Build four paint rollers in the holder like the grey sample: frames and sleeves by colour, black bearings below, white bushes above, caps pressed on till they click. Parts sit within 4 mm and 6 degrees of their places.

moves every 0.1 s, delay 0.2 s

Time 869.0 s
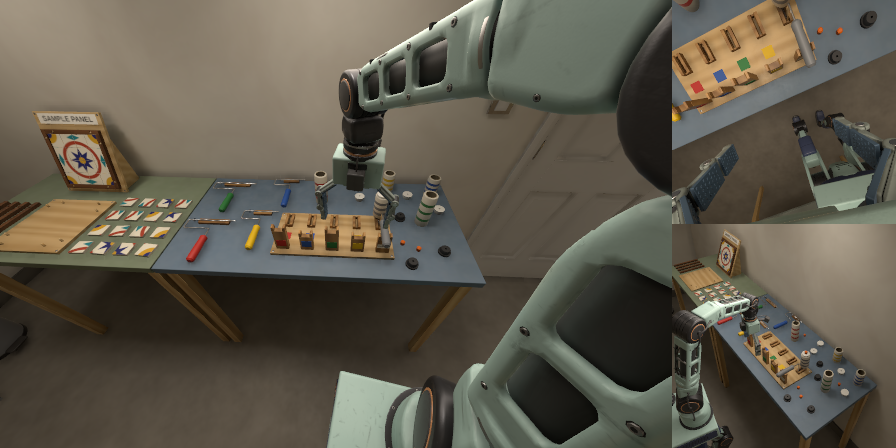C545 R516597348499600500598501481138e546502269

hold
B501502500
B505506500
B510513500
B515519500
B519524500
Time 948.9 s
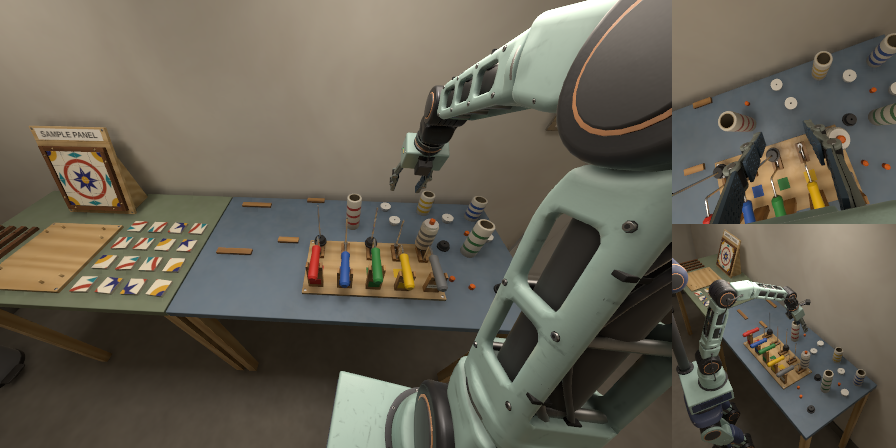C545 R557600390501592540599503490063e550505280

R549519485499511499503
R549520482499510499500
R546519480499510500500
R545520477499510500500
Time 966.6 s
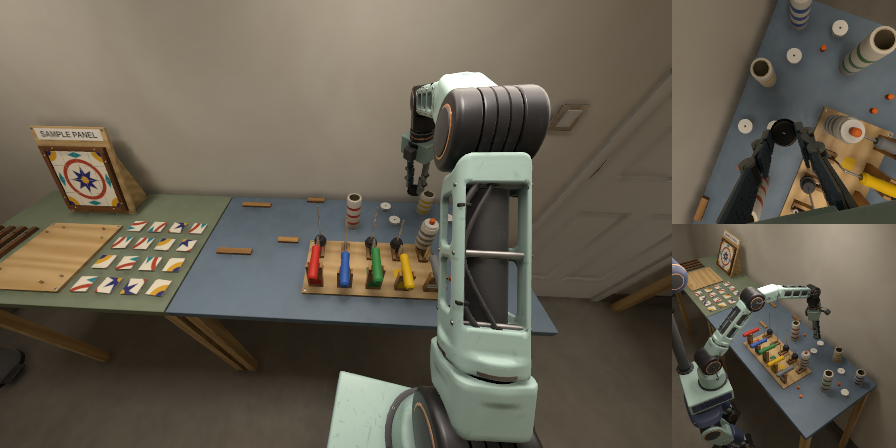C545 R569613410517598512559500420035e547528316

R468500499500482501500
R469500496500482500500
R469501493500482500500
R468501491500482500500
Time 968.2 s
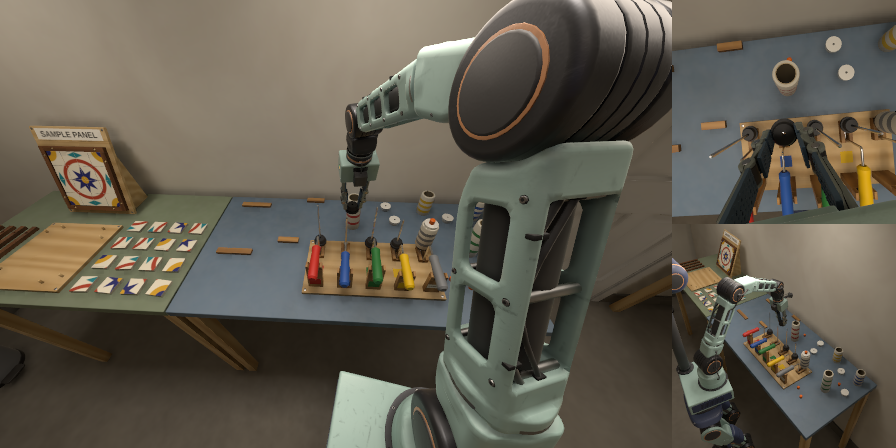C545 R517614386497598521599501512035e541511292

hold
hold
hold
R501508500
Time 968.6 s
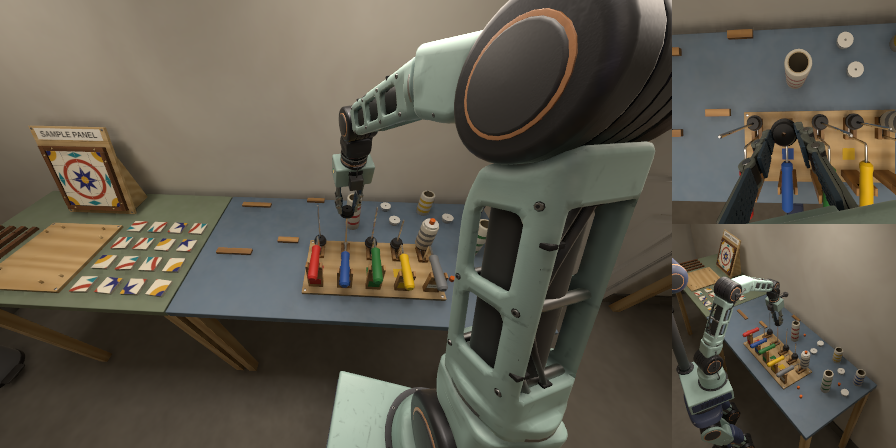C545 R513614381495598520598501520035e541510290

R501515500500499500500
R501518500
R501518500501500500500
R500527500
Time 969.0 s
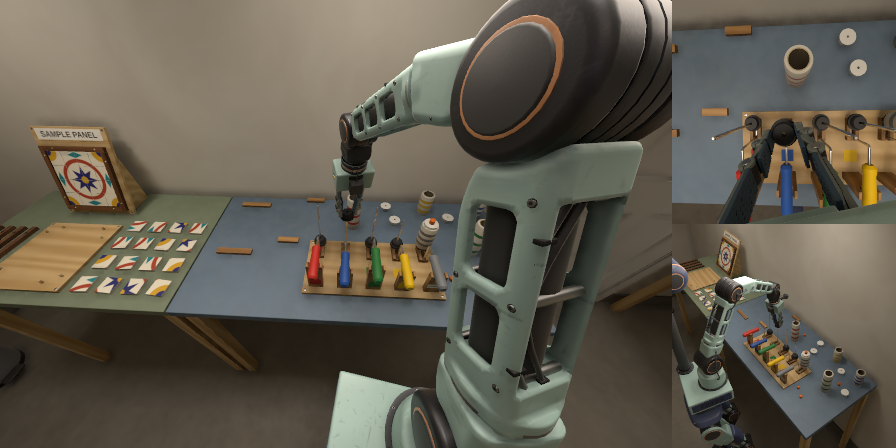C545 R513618381495598519598501521035e541510292

R500537500
R501546498
R500549499
R500552499
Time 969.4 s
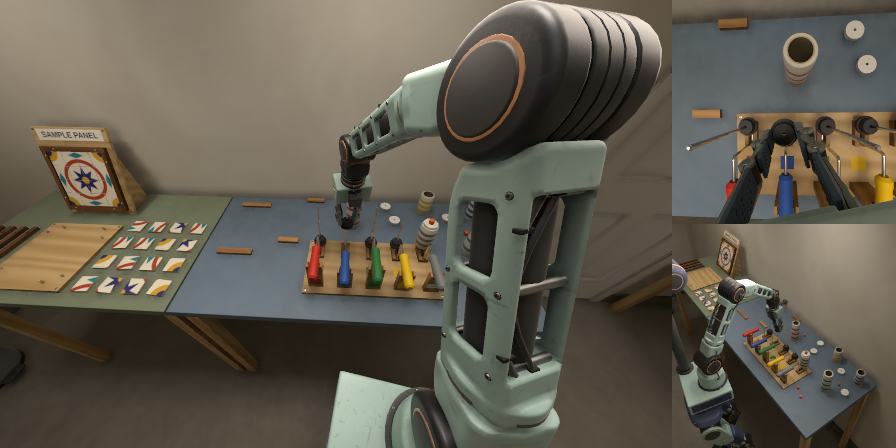C545 R513629382495597522598500520036e540513296

R500549499498500500500
R500539498
R501527498498500500500
R501523497
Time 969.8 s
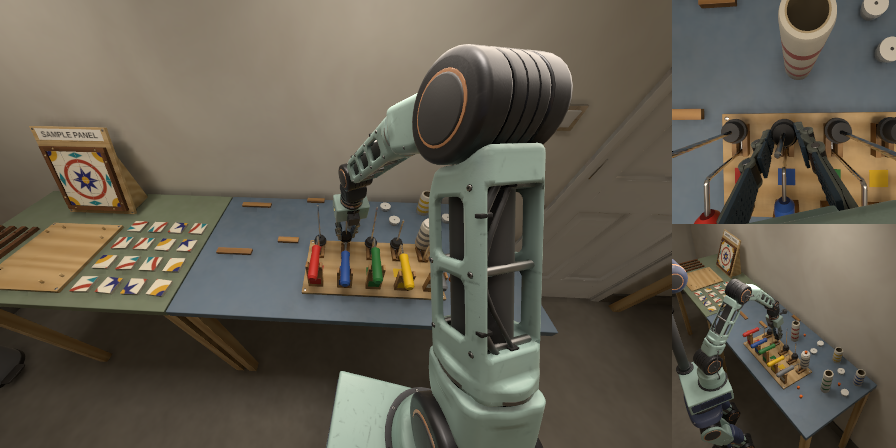C545 R513646382495598521598501520035e538518305

R501521497497500499500
R500512498
hold
hold
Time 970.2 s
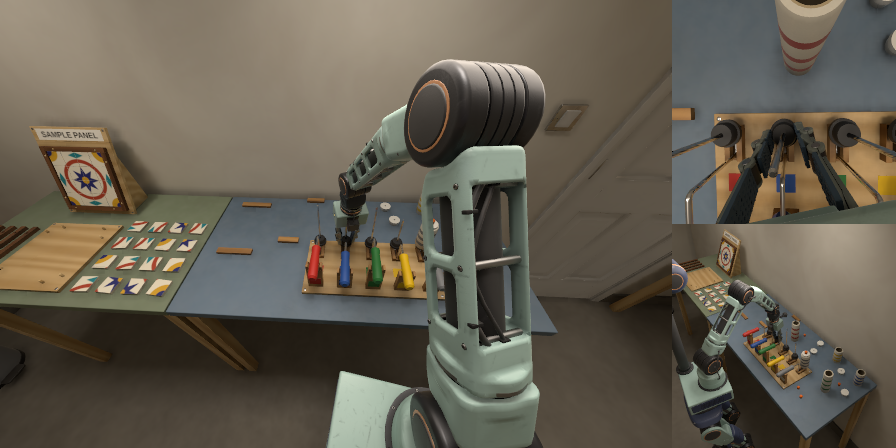C545 R513651382495598520598501520035e537521309

R501507499499500500500
R500502500500500500500
R500501500
R500500500500500500522
hold
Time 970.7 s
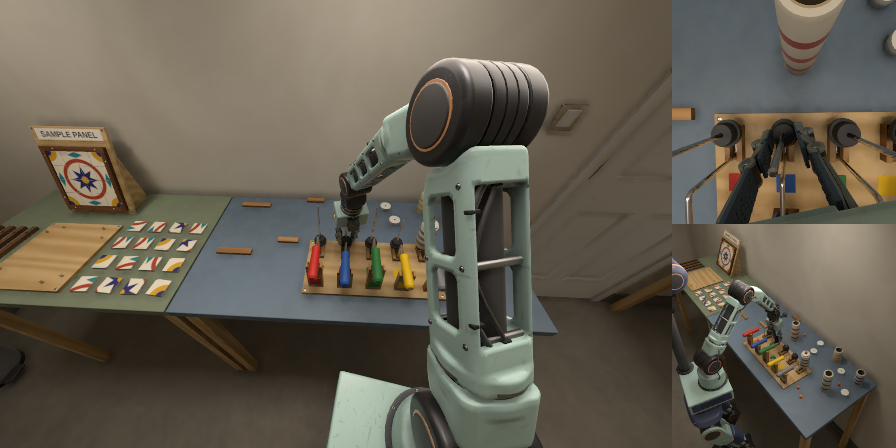C545 R513651381495598520598501520035e538521308

hold
hold
hold
hold
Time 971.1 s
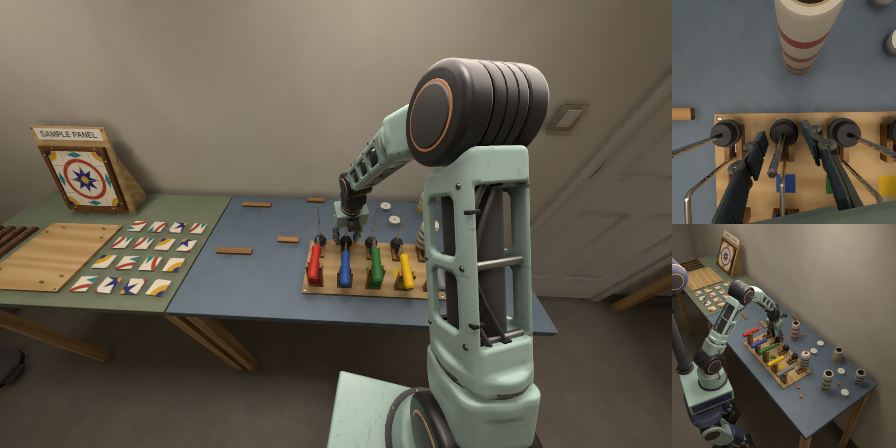C545 R513651381495598520598501520057e538521308

R500498501
R500489501
R499477502
R497465506501500500500
R495458511
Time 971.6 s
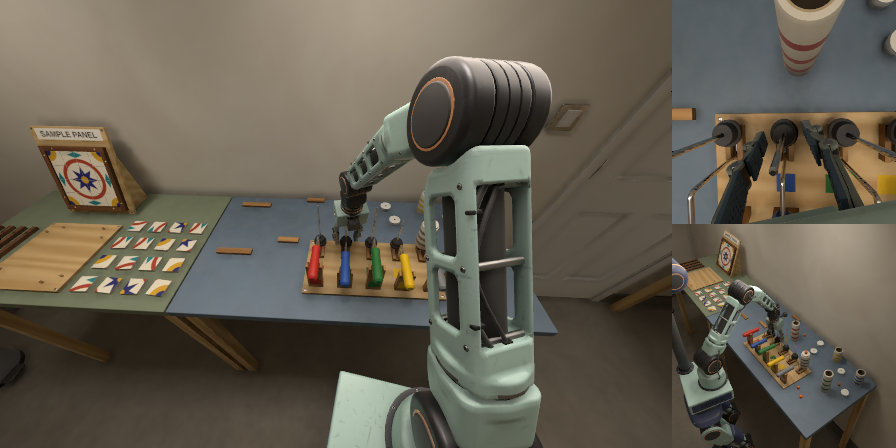C545 R513649381495598520598501520057e538520307

R493459517502501500500
R492463524503502500514
R495471530503502500500
R499477535504502501528
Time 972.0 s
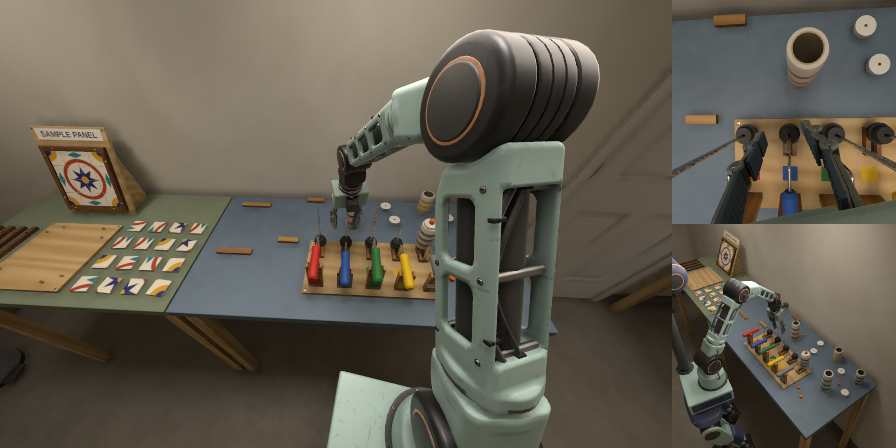C545 R511633386495597522598501520057e539516301

R508482538505502501500
R516486537506502501500
R522489533506503501500
R523494525504502501500
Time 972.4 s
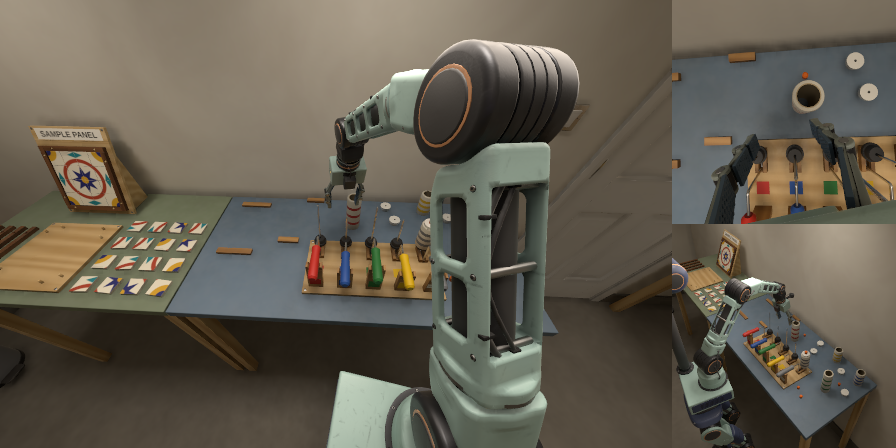C545 R511622400495596527599501517085e538518304

R519498516503501500500
R512503508502501500500
R504503503
R501502501
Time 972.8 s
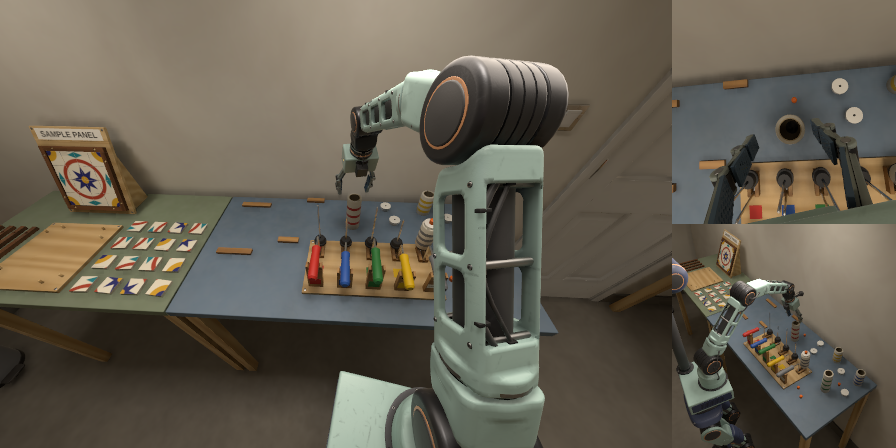C545 R519619411495594533599501514085e541521308

hold
hold
R500507499500500500495e504501502
R500516499500500500491
